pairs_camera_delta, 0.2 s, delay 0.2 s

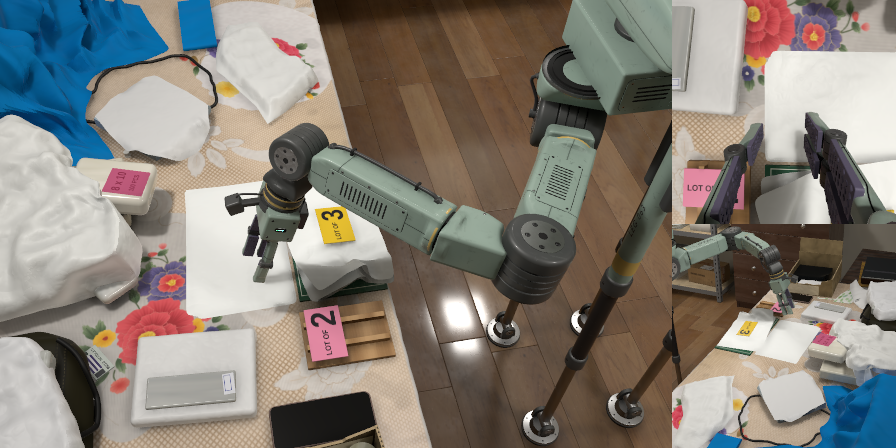R -130 62 1195, -31 69 66, -17 -72 67, 46. Camera 1053, 0 -64 -77

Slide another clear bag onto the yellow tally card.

position x=+5 y=+4 z=+7 rotation rx=+0.6 ry=+1.7 rz=-1.4
